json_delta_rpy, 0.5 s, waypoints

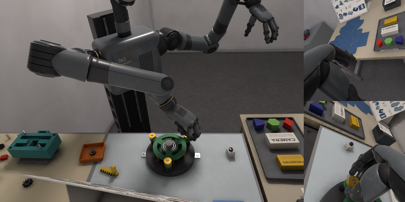R 485 -8 78, 1 1 -100, 91 42 1, 24, tips 17 27 123, 25 68 124, 6 68 124, -13 40 66. L 370 504 281, 0 0 -100, -100 0 0, 96, tips 17 13 122, 29 -106 123, 6 -107 125, -18 -107 121. Base. Camera 935 -371 663, -72 37 -58, 53 84 -12

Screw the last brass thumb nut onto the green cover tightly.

{"right": {"position": {"x": 0.2, "y": 1.0, "z": -0.8}, "rotation": {"roll": 0.0, "pitch": 0.9, "yaw": -53.2}, "grip": 0.03, "thumb": {"thumb_x": 4.1, "thumb_y": 32.8, "thumb_z": -13.5}, "index": {"index_x": -1.2, "index_y": -18.2, "index_z": -4.8}, "middle": {"middle_x": 0.0, "middle_y": -17.3, "middle_z": -6.6}, "ring": {"ring_x": 0.0, "ring_y": 0.0, "ring_z": -2.4}}, "left": {"position": {"x": 0.3, "y": 0.2, "z": -0.2}}, "base": {"forward": 0.1, "left": 0.0, "turn_left": 0.0}}
